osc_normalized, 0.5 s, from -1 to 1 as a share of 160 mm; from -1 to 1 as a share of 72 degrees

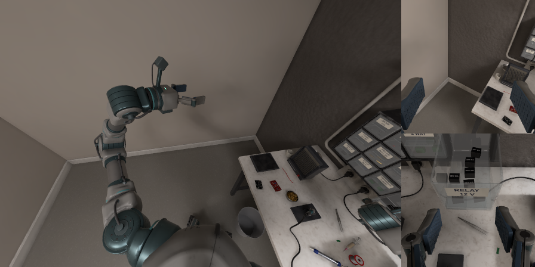R 432 -608 283, 45 -65 -61, -82 -57 0, 64. L 438 193 644, 82 -51 -26, -51 -86 7, 96. Base. Camera 68 26 906, 60 24 -76, 36 -93 0

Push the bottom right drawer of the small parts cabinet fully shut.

[0.068, -0.111, -0.156, -0.007, -0.019, -0.033, -0.53, 0.000, 0.000, 0.000, 0.000, 0.000, 0.000, -1.00, 0.000, 0.000, 0.000]
